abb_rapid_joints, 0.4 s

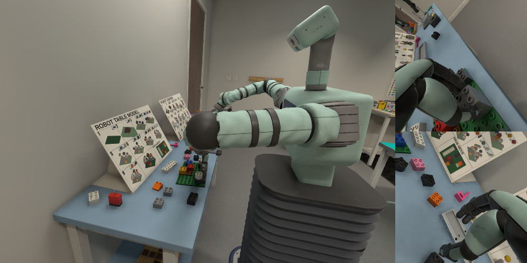R joints 29 99 -37 117 96 -42 20, 442 -369 132, 0 0 -100, 91 42 0, 46, tips 13 10 105, 18 68 105, 3 69 105. L joints 87 40 -96 103 94 -33 3, 405 -29 46, -1 -1 -100, -8 100 -1, 25, tips 14 -19 104, 17 -57 105, 3 -57 105. Torso joints 257. Base. Camera 291 714 483, 19 -92 -33, -97 -22 5
T_ROB_R: MoveAbsJ [29.4,98.7,-37.1,117.0,96.1,-41.5,20.3], vmax, fine, tool0;
T_ROB_R: g_MoveTo 46.3;
T_ROB_R: Set_thumb [12.7,9.6,104.6];
T_ROB_R: Set_index [17.6,68.3,105.2];
T_ROB_R: Set_middle [3.4,68.7,105.2];
T_ROB_L: MoveAbsJ [86.8,39.6,-96.3,103.3,93.7,-32.6,3.3], vmax, fine, tool0;
T_ROB_L: g_MoveTo 25.5;
T_ROB_L: Set_thumb [13.8,-19.1,104.3];
T_ROB_L: Set_index [17.0,-57.1,105.4];
T_ROB_L: Set_middle [3.3,-57.3,104.9];
Set_torso [257.5];
Set_base [0.0,0.0,0.0];

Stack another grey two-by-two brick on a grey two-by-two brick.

T_ROB_R: MoveAbsJ [29.6,98.4,-37.2,116.6,96.4,-41.8,20.1], vmax, fine, tool0;
T_ROB_R: g_MoveTo 46.5;
T_ROB_R: Set_thumb [12.7,8.7,104.6];
T_ROB_R: Set_index [17.6,68.1,105.3];
T_ROB_R: Set_middle [3.4,68.7,105.1];
T_ROB_L: MoveAbsJ [86.1,38.9,-96.5,102.3,93.5,-32.4,2.9], vmax, fine, tool0;
T_ROB_L: g_MoveTo 10.7;
T_ROB_L: Set_thumb [16.8,-48.3,94.3];
T_ROB_L: Set_index [17.2,-37.6,98.9];
T_ROB_L: Set_middle [3.3,-48.2,101.6];
